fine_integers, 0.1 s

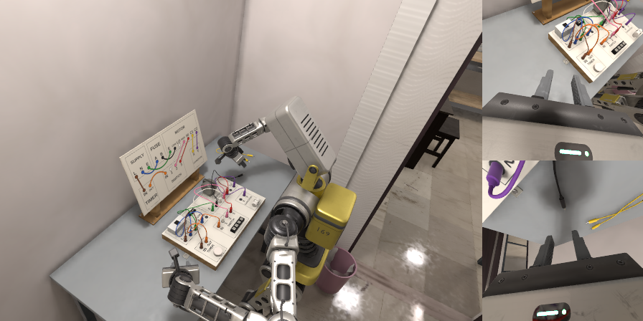R 440 -275 955, -23 -55 -80, 93 -38 0, 36. L 309 397 1018, 48 -58 -66, -77 -64 0, 36. Base. Camera -46 828 1960, 31 -71 -63, -86 -49 12
44005,-27550,95545,22367,15003,-7358,3568,30912,39737,101830,23343,-10996,10628,3643,0,0,0

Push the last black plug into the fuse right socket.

44415,-29116,92222,21233,15286,-7864,3568,30912,39741,101828,23339,-10991,10628,3643,2,0,1
